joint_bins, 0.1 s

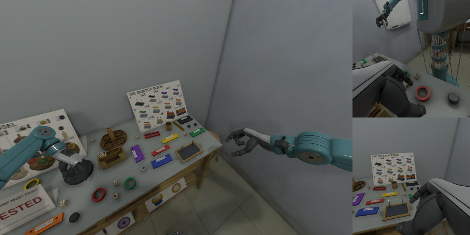R joints 121 82 -143 126 66 -15 69, 408 -235 249, 0 67 -74, 100 0 0, 34, tips 15 13 125, 15 80 125, 6 44 74. L joints 39 52 -32 57 96 -108 -84, 349 423 123, -45 -4 -89, -5 100 -1, 34, tips 15 -13 124, 15 -80 126, 6 -44 74. Torso joints 409. Base. Camera 122 -2 654, 76 -2 -65, -2 -100 0

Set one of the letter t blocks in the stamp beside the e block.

128 128 128 128 129 128 127 91 128 128 128 128 128 128 128 128 128 135 130 111 130 131 127 118 91 128 128 128 128 128 128 128 128 128 128 128 128 128
